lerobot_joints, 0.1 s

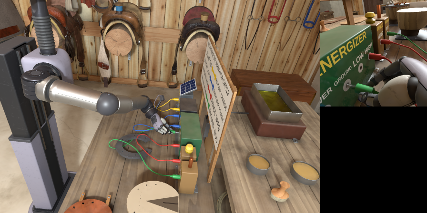R joints 85 12 66 81 34 97 10, 612 -48 61, 81 0 -59, 0 -100 0, 3, tips 14 28 104, 14 49 105, 5 38 54, -9 35 49. Torso joints 786. Base. Camera 564 -913 759, -1 84 -54, 100 6 7
{"j1.pos": 84.7, "j2.pos": 11.7, "j3.pos": 66.1, "j4.pos": 80.7, "j5.pos": 33.9, "j6.pos": 96.6, "j7.pos": 9.9, "grip.pos": 4, "thumb_x.pos": 14.0, "thumb_y.pos": 28.0, "thumb_z.pos": 104.3, "index_x.pos": 13.6, "index_y.pos": 49.3, "index_z.pos": 105.2, "middle_x.pos": 5.3, "middle_y.pos": 37.9, "middle_z.pos": 54.0, "ring_x.pos": -8.7, "ring_y.pos": 35.4, "ring_z.pos": 48.5, "t1.pos": 785.8, "forward.pos": 0.0, "left.pos": 0.0, "turn_left.pos": 0.0}

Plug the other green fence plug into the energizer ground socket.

{"j1.pos": 84.3, "j2.pos": 10.5, "j3.pos": 66.2, "j4.pos": 77.3, "j5.pos": 34.0, "j6.pos": 94.8, "j7.pos": 8.6, "grip.pos": 0, "thumb_x.pos": 17.9, "thumb_y.pos": 57.9, "thumb_z.pos": 89.9, "index_x.pos": 19.9, "index_y.pos": 20.3, "index_z.pos": 88.7, "middle_x.pos": 5.3, "middle_y.pos": 37.8, "middle_z.pos": 52.9, "ring_x.pos": -8.7, "ring_y.pos": 35.9, "ring_z.pos": 48.0, "t1.pos": 785.9, "forward.pos": 0.0, "left.pos": 0.0, "turn_left.pos": 0.0}
